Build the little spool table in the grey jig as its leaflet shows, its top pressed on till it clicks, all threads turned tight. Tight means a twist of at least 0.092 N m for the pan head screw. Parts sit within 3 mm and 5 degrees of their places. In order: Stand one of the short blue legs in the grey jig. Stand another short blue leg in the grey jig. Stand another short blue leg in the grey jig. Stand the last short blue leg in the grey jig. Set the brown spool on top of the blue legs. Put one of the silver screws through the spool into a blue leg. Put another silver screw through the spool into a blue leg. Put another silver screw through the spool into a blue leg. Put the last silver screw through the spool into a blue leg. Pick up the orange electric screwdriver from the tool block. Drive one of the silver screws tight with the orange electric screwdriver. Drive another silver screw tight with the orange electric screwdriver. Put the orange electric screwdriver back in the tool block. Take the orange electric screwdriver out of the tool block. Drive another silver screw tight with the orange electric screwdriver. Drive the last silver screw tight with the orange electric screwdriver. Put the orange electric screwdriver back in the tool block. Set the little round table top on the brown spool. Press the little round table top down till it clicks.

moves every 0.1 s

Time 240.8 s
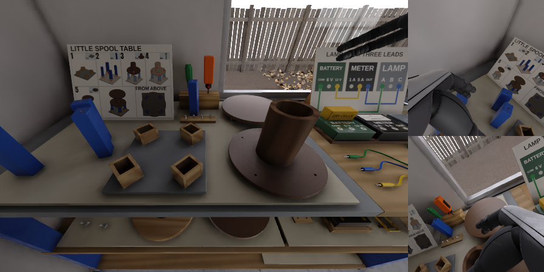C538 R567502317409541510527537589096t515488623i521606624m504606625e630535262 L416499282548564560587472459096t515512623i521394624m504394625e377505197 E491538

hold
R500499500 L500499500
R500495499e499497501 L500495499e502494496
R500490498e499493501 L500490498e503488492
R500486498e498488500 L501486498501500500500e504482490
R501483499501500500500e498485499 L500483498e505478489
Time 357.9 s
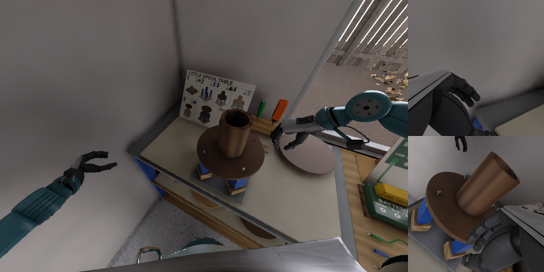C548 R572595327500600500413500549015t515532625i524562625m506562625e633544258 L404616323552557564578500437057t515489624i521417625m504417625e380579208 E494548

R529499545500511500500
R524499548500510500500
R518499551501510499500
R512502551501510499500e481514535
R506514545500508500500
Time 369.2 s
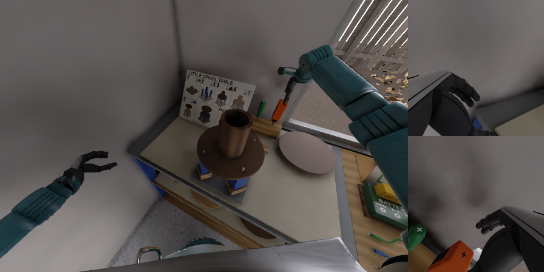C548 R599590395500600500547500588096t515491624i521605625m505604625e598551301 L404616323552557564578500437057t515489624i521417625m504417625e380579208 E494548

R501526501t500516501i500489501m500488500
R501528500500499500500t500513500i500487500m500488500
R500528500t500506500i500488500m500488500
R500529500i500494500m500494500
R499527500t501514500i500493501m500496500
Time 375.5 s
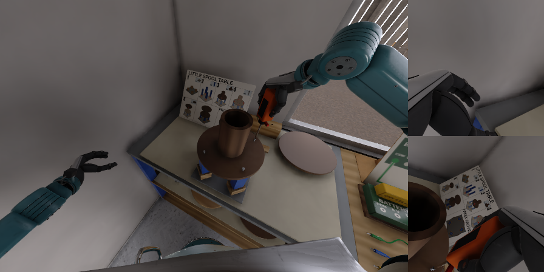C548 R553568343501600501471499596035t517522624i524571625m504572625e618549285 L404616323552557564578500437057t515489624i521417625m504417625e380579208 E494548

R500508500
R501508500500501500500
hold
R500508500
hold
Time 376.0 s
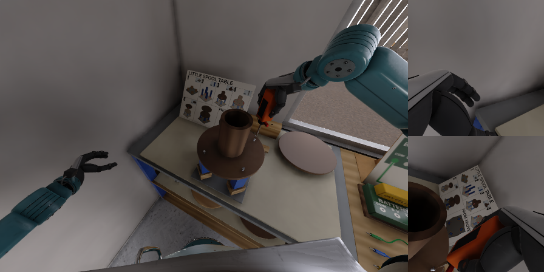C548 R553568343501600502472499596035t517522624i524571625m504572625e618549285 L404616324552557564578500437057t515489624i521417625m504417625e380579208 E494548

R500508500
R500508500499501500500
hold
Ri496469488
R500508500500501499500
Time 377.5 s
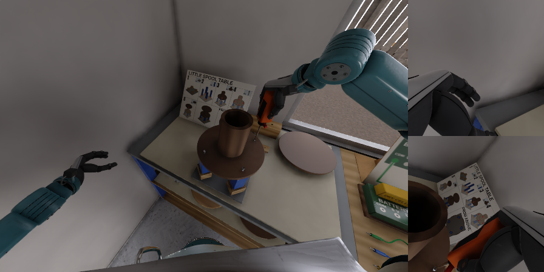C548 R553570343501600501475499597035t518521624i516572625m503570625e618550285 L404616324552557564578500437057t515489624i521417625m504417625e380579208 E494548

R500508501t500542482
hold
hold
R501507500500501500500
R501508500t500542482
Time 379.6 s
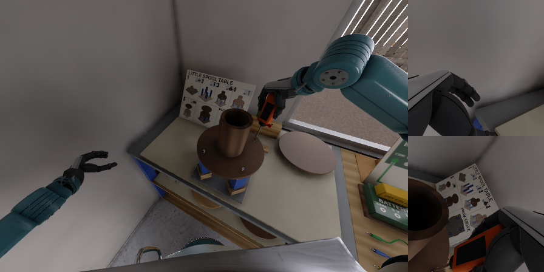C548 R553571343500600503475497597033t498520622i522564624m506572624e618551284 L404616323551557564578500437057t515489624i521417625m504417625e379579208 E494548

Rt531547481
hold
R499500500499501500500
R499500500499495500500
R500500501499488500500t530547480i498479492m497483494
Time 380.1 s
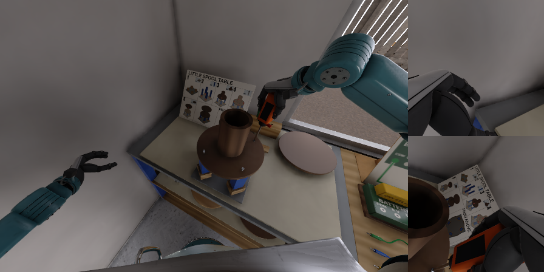C548 R553571343501600503470497595034t501520623i522565624m506572625e618550284 L404616323551557564578500437057t515489624i521417625m504417625e379579208 E494548

R500500501499485501500
R498500501499485502500
R497500500499485502500m499485495
R497500500498485503500
R498501500498485503500t522547479i499475490m500486495
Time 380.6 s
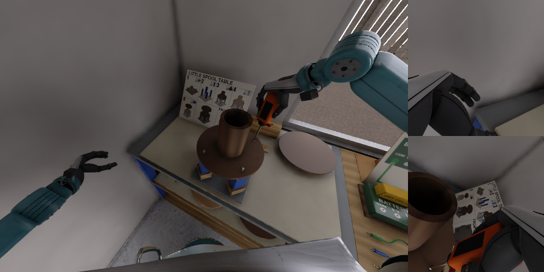C548 R554571344501600504444498583036t511520624i521569625m503572625e620550281 L404616323551557564578500437057t515489624i521417625m504417625e379579208 E494548

R498501500498486502500
R499500500499490501500t517545480i499471489
R499499500499494501500
R499496500500494501500
R499492500500493501500
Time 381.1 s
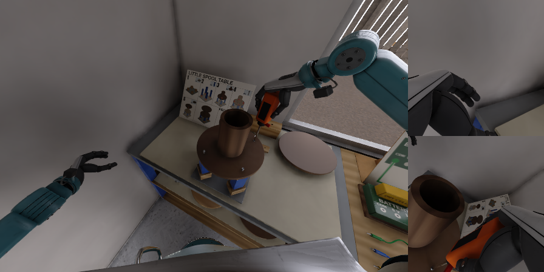C548 R553570344499600502429498570035t521521624i520571625m503570625e620551282 L404616323551557564578500437057t515489624i521417625m504417625e379579208 E494548

R499487500500492501500t510544481
R499482501501493501500
R499477505t505543481m501489496
R498478511501502500500
R494484525501506500500t496542482m502488495
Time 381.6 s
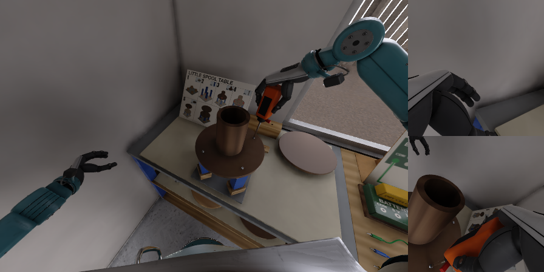C548 R553565346499600501422499562034t525521624i520571626m503569625e617549286 L404616323551558564578500437057t515489624i521417625m504417625e379579208 E494548

R488487537502508500500
R479490543503510499500
R470501540502511497500
R461501530502512497500
R454500516502513497500e467493522
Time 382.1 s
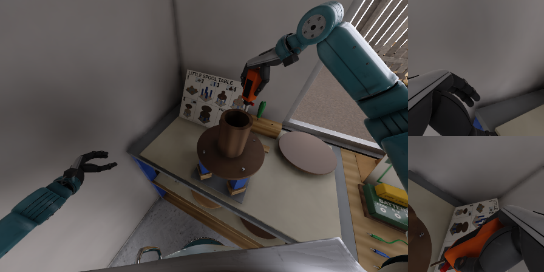C548 R540561365502600504433498575034t523521624i519571626m503569624e600547300 L404616323551558564578500437057t515489624i521417625m504417625e380579208 E494548

R451500502502512498500
R452500492502510498500
R459502486502507498500
R469504485502505499500
R482510489501503500500
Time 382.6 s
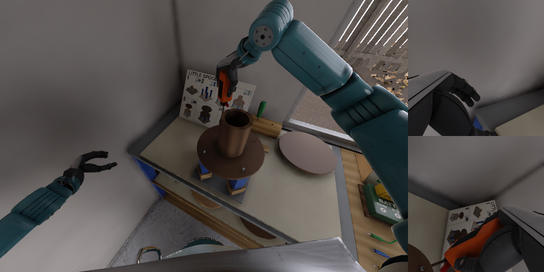C548 R519562362506600507446497584034t523521624i519571626m503569624e587545307 L404616323551557564578500437057t515489624i521417625m504417625e380579208 E494548

R492513495
R498509499
R500502499
hold
hold
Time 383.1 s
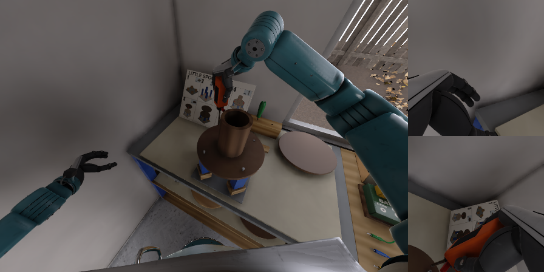C548 R516566361506600507447497585034t523521624i519571626m503569624e586548307 L404616323552557564578500437057t515489624i521417625m504417625e380579208 E494548

Rt500543482m501489496
R503500501499500500500
R506500501498501500500
R507500501498501500500
R506501501498500499500
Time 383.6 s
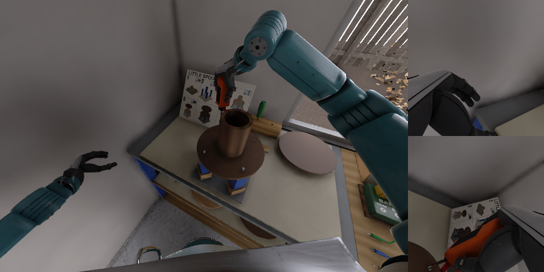C548 R519566361506600505448499585034t524521624i519571626m503569624e587548307 L404616323552557564578500437057t515489624i521417625m504417625e380579208 E494548

hold
hold
R500499500
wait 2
R500501500
R499503500
R499505500
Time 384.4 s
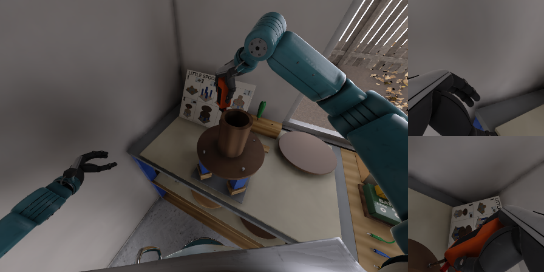C548 R519567361507600504448500585034t524521624i519571626m503569624e587548307 L404616323552557564578500437057t515489624i521417625m504417625e380579208 E494548

R499506500
R500508500500501500500
R500509500
Rt501543482
hold
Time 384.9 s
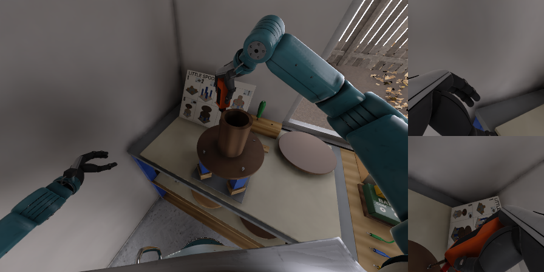C548 R519568362506600505448499586034t524521624i519571625m503569624e587549307 L404616324552557564578500437057t515489624i521417625m504417625e380579208 E494548

R501509500499501500500
hold
hold
R500509500
hold
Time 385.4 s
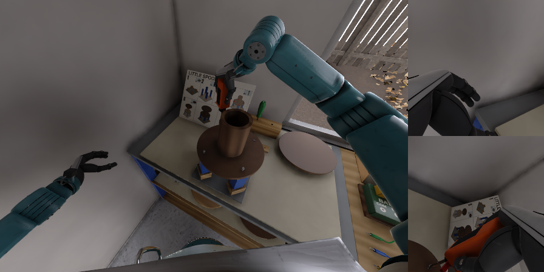C548 R519568362506600505449499586034t524521624i519571625m503569624e587549307 L404616324552557564578500437057t515489624i521417625m504417625e380579208 E494548

R500509500499501499500
hold
hold
R501508500500501500500
R501509500
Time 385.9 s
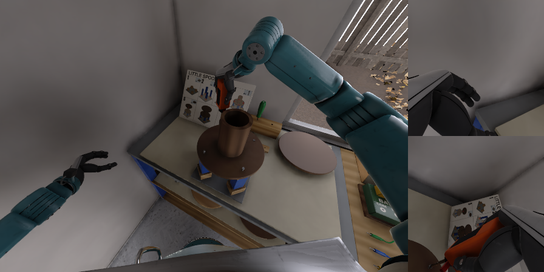C548 R519569362506600505450499587034t524521624i519571625m503569624e587549307 L404616324552557564578500437057t515489624i521417625m504417625e380579208 E494548

R500508500499501500500
R500508500
hold
R501508500m501490497
R501509500
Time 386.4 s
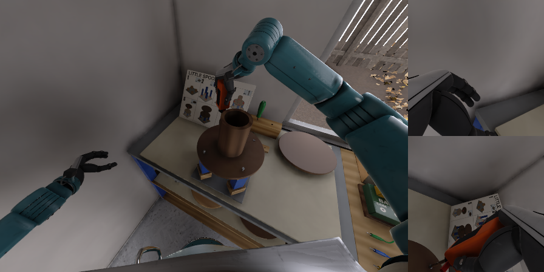C548 R519569362506600504451499587034t524521624i519571625m503569624e587549307 L404616324552557564578500437057t515489624i521417625m504417625e380579208 E494548

R500508500500501500500
R500508500
R500509500
R500509500499501500500
hold
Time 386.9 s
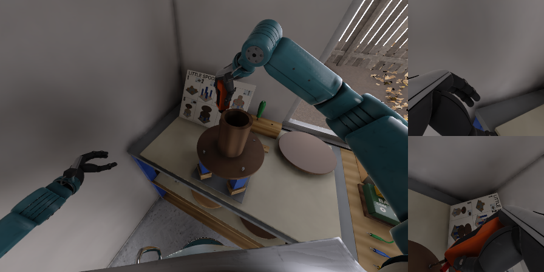C548 R519570362506600504452499588034t524521624i519571625m503569624e587550307 L404616324552557564578500437057t515489624i521417625m504417625e380579208 E494548

hold
hold
R500508500499501499500
R500509500
hold
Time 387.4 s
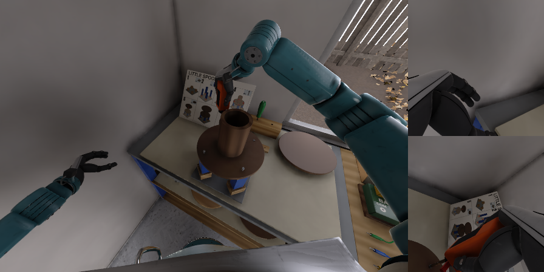C548 R519570362507600504453500588034t524521624i519571625m503569624e587550307 L404616324552557564578500437057t515489624i521417625m504417625e380579208 E494548

R501508500500500500500
R501509500500501500500
hold
hold
R500509500499501500500t502543481m500490497
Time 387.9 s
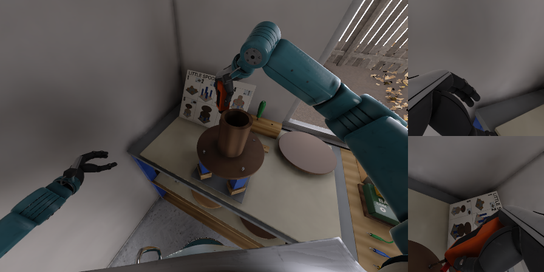C548 R519570362507600504454499589034t523521624i519571625m503569624e587550307 L404616324552557564578500437057t515489624i521417625m504417625e380579208 E494548

hold
hold
R500500501500500500500
hold
Rt510544481m501487496
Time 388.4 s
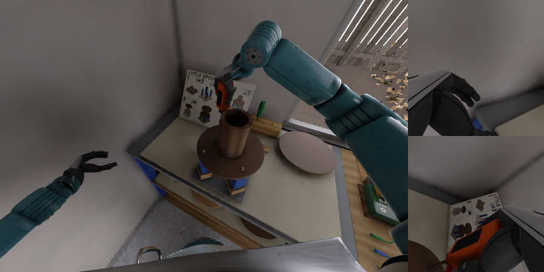C548 R519570361506600505453499588036t515521624i520570625m503572625e587550307 L404616323552557564578500437057t515489624i521417625m504417625e380579208 E494548

hold
Rt516544480m501484495
R501500501499502499500
R500500501499495499500t517545480
R500499501499488500500
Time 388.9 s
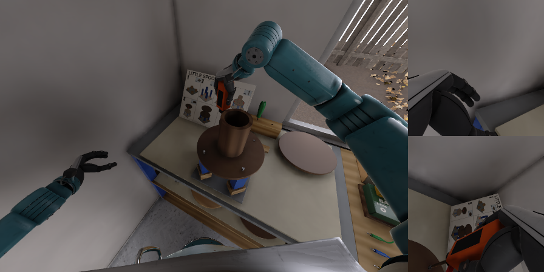C548 R519570362506600505449499586036t516521624i521570625m503572625e588550307 L404616323552557564578500437057t515489624i521417625m504417625e380579208 E494548

R500499500499485500500
R499499500499485500500t514545480m500486496
R498499499500485500500
R498499499500486501500m500490497
R499498499500489501500
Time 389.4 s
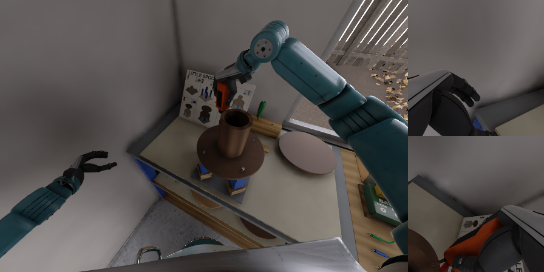C548 R519570362505600506426499567033t527521624i519570625m502568624e589551306 L404616323551557564578500437057t515489624i521417625m504417625e379579208 E494548

R499497500500493501500
R498495500500494501500t503543481m501493498
R498491500500493501500
R498486500500492501500
R498481499501492501500t498543482i501471489m501495498
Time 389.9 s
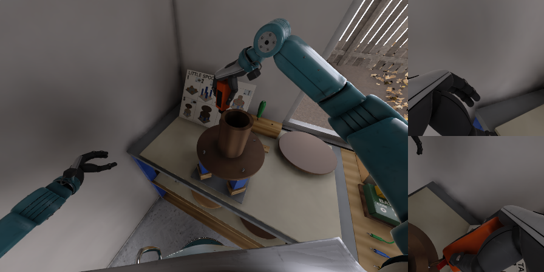C548 R518568362504600506416500554031t533522623i519570625m503565624e588550306 L404616323551558564578500437057t515489624i521417625m504417625e379579208 E494548

R496479499501495501500
R493484499
R479489497t495542482
R464495492500500500500
R457498484501499500500t494542482i501470488
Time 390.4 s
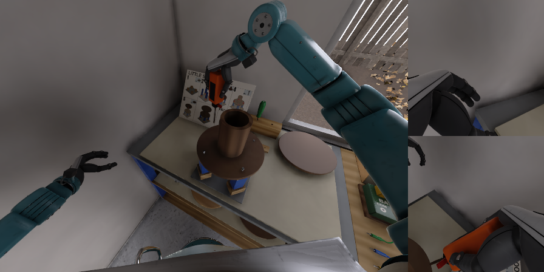C548 R509561360502600507414499550031t532522623i519570625m503566624e581546309 L404616323551558564578500437057t515489624i521417625m504417625e379579208 E494548

R457498477e481497505
R466498467501499501500
R478497458501498501500t494542482i497470488m500493497
R493497452
R505498452500499500500
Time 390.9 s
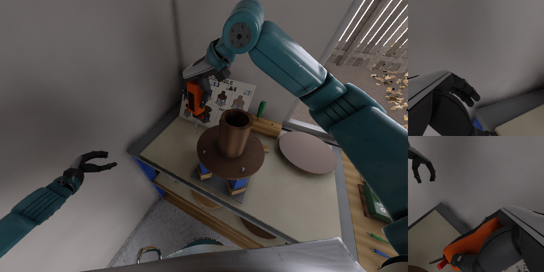C548 R495560342502600509413497548032t530522624i520571625m502567624e577546310 L404616323552557564578500437057t515489624i521417625m504417625e380579208 E494548

R511500458500499500500
R514502467500499500500t495542482i501469488m502493498
R510507480
R505512491
R502510498
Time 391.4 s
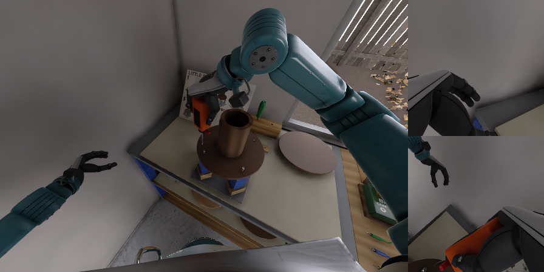C548 R499563327501600510412497547032t528522624i514571625m502567624e584549308 L404616323552557564578500437057t515489624i521417625m504417625e379579208 E494548

Rt495542482
hold
hold
R500500500497500500500t494542482i506469488
R501502501495500500500
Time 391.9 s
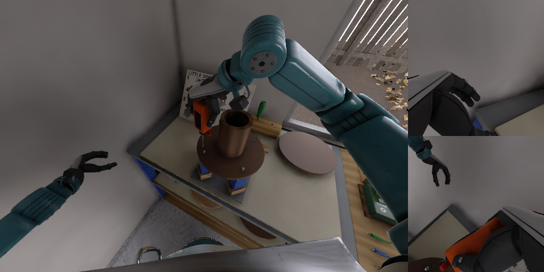C548 R500565327502600508412498547033t527522624i518571625m503568624e585550308 L404616323552557564578500437057t515489624i521417625m504417625e380579208 E494548

R502504501495500499500
R502504501497500499500i492474490m500487495
R501502500498500500500t505543481i487476491m500485494
R500500500t510542481i487474490m501487495
Rt511541482i491470489
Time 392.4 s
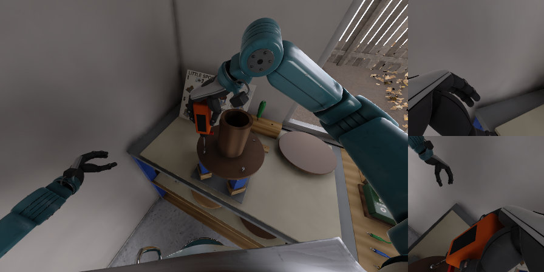C548 R500566327502600502412501548033t516523624i528572625m500570625e585551307 L404616323552557564578500437057t515489624i521417625m504417625e380579208 E494548

Ri492469488m503489496
Rt509541482i492468488m503489497
R501499500500500501500
R503499500501500503500i493466487m503491497
R503499500501500503500
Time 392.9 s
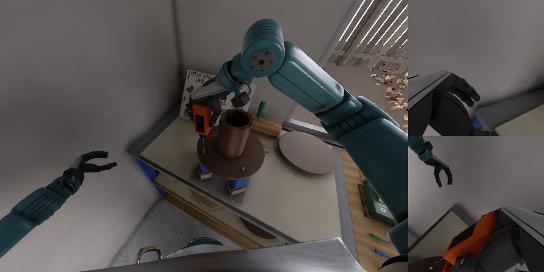C548 R501566328500600503412499548032t523523624i529572626m501567624e586552307 L404616323552557564578500437057t515489624i521417625m504417625e380579208 E494548

R502499500501500502500
R500499500t507542481i486466486m502495498
Ri485465485
Rt509542481
R500499500
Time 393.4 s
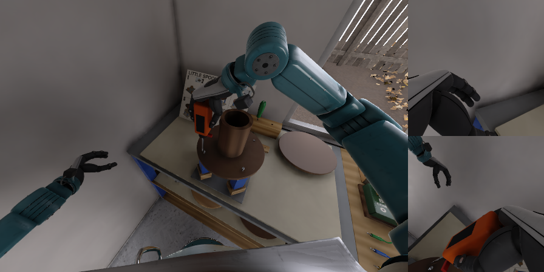C548 R501567328499600504412497548029t528523624i526573626m502562623e587552306 L404616323552557564578500437057t515489624i521417625m504417625e380579208 E494548

R500500503t503541481i495463485m502500500
R500501505501500499500t500540482i496463485m502503501
R500502505
R500502504501500499500t495539483i500465486
hold
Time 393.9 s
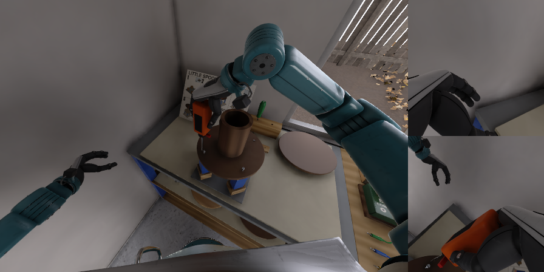C548 R501568330500600505412497548028t533524623i523573626m503560622e587553306 L404616323552557564578500437057t515489624i521417625m504417625e380579208 E494548

hold
Rt497540482i492463485m501500500
Ri491462484m500498500
hold
R501499500500500499500
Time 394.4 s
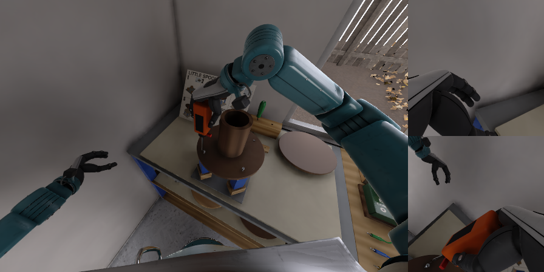C548 R501568330500600505412498548029t530524624i522574626m503561623e587553306 L404616323552557564578500437057t515489624i521417625m504417625e380579208 E494548

R501498501501500498500i498463485m501501500
R501498501502500497500
R501499501
R501500501501500498500t496540483m501502501
hold
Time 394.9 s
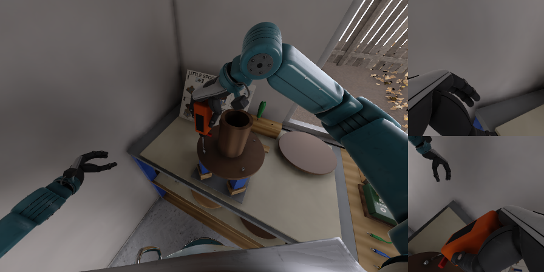C548 R502568331504600507412500548029t531524623i525574626m503562623e586552307 L404616323552557564578500437057t515489624i521417625m504417625e380579208 E494548

R500500500
hold
hold
R500495500
R500491500t497540482i495462484m501500500
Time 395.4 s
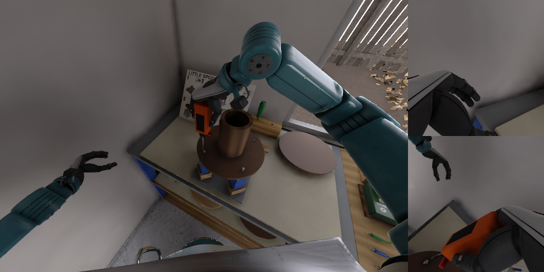C548 R502567331504600508412500548029t529524624i525574626m503563623e586551307 L404616323552557564578500437057t515489624i521417625m504417625e380579208 E494548

R500487500
R500484500
R501480502500501500500
R503477505500503500500
R507470515500507501500
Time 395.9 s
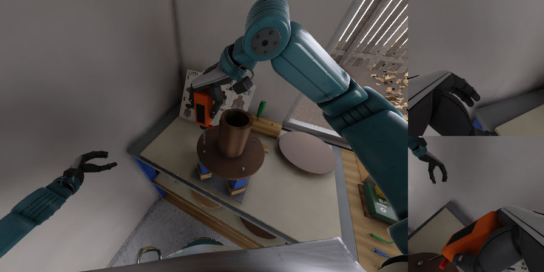C548 R503559332505600507413500549029t528524624i524574626m503562623e584546309 L404616323552557564578500437057t515489624i521417625m504417625e380579208 E494548

R511464525499511503500
R515461532499514503500
R517461535500515503500
R520463536500516503500
R522467537499517503500
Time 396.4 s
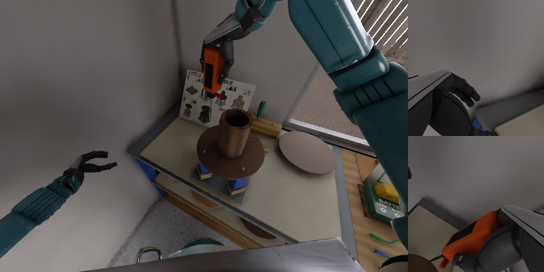C548 R510540348501600506428497569029t528524624i524574626m503562623e583535309 L404616323551557564578500437057t515489624i521417625m504417625e380579208 E494548

R526474540499519502500
R530482541500520502500e501484498
R534490540500520502500e505487497
R538496539500520501500
R541499537500520501500
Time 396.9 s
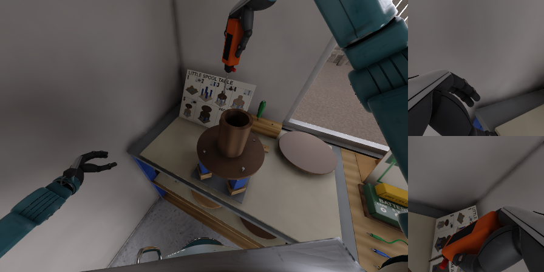C548 R527531369499600503456497590029t528524624i524574626m503562623e583526309 L404616323552557564578500437057t515489624i521417625m504417625e379579208 E494548

R543499534500520500500
R546500530500520500500t496540482m502500500
R547500527500520499500
R549499524500519499500
R549499521500519498500
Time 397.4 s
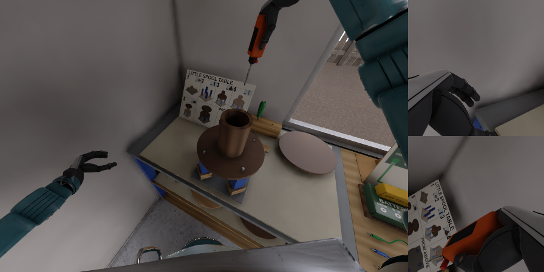C548 R551531385500600502491498600030t527524624i524574626m504563624e584523307 L404616323551557564578500437057t515489624i521417625m504417625e379579208 E494548

R550504518499519498500
R550509515499518498500
R546520511499516498500
R541531507500514497500e517512497
R536540504500512497500
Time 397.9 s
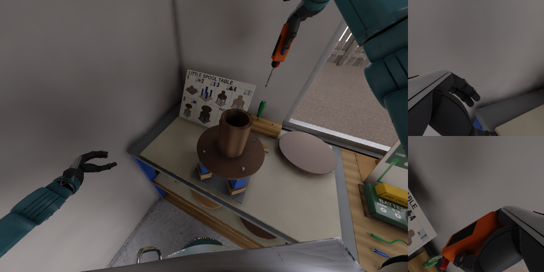C548 R576540392504600500522500598030t526524624i524574626m504564624e588524306 L404616323552557564578500437057t515489624i521417625m504417625e379579208 E494548

R532543502499510498500
R528546501499509498500
R525547501499508498500
R524548500499507499500
R524548499499507499500t500540482i496462485m502499500
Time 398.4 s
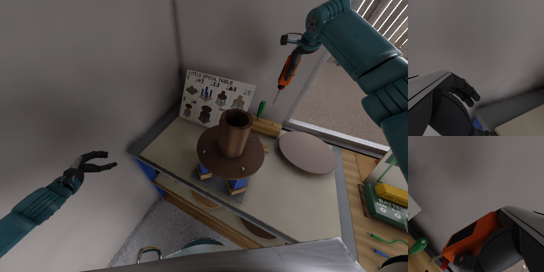C548 R591565393507600497538500593030t526524624i524574626m504564624e596537304 L404616323552557564578500437057t515489624i521417625m504417625e380579208 E494548

R523547499499507498500
R521545500500507498500
R516539500500506499500
R511532499500504500500
R505525500e501508498
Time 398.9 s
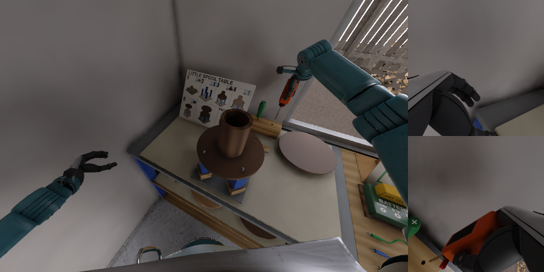C548 R601587392509599495548500588029t528524624i522574626m504563623e598548302 L404616323551558564578500437057t515489624i521417625m504417625e379579208 E494548

R503519500e501505499
R501510500
R500503499
hold
hold
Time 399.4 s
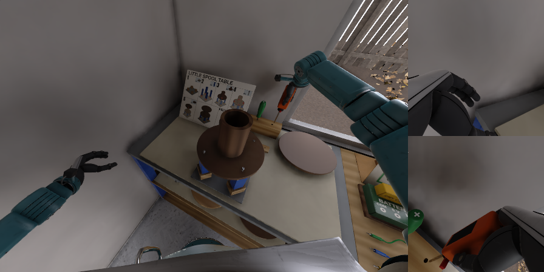C548 R602593392509599495548500588029t528524624i522574626m504563623e599549301 L404616323551557564578500437057t515489624i521417625m504417625e380579208 E494548

Rt497540482i498463485
hold
hold
R499500500
R499503501501501501500
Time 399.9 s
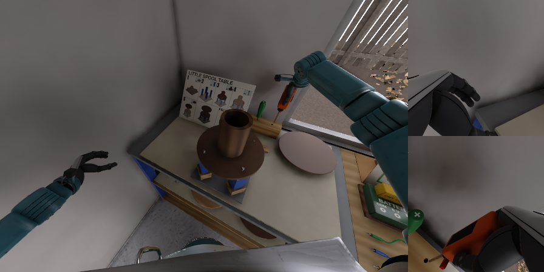C548 R602594392509600495548500588030t528524624i523574626m504563624e599549301 L404616323551557564578500437057t515489624i521417625m504417625e380579208 E494548

R499504501
R499504500
R499504500501500500500
R499504500
R500504500
